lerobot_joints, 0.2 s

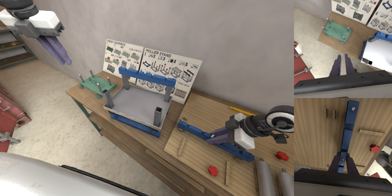R joints 103 63 -122 115 -84 51 153, 419 -222 54, 9 32 -94, -96 29 1, 25. L joints 127 73 -96 97 -89 108 -141, 446 463 345, 25 14 -96, 30 -95 -6, 16. Torso joints 400. Base. Head 15 45. Camera 149 21 531, 68 19 -71, 27 -96 0
{"right_j1.pos": 102.7, "right_j2.pos": 63.1, "right_j3.pos": -122.1, "right_j4.pos": 115.1, "right_j5.pos": -83.9, "right_j6.pos": 51.2, "right_j7.pos": 153.2, "right_grip.pos": 19, "left_j1.pos": 127.4, "left_j2.pos": 72.9, "left_j3.pos": -96.2, "left_j4.pos": 97.4, "left_j5.pos": -89.2, "left_j6.pos": 107.9, "left_j7.pos": -140.8, "left_grip.pos": 12, "t1.pos": 400.0, "forward.pos": 0.0, "left.pos": 0.0, "turn_left.pos": 0.0, "pan.pos": 15.4, "tilt.pos": 45.3}

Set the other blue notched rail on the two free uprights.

{"right_j1.pos": 105.7, "right_j2.pos": 64.1, "right_j3.pos": -120.0, "right_j4.pos": 116.7, "right_j5.pos": -82.0, "right_j6.pos": 54.6, "right_j7.pos": 153.7, "right_grip.pos": 0, "left_j1.pos": 127.4, "left_j2.pos": 73.1, "left_j3.pos": -96.2, "left_j4.pos": 97.6, "left_j5.pos": -89.2, "left_j6.pos": 107.9, "left_j7.pos": -140.8, "left_grip.pos": 12, "t1.pos": 400.6, "forward.pos": 0.0, "left.pos": -0.1, "turn_left.pos": 0.0, "pan.pos": 15.4, "tilt.pos": 45.3}
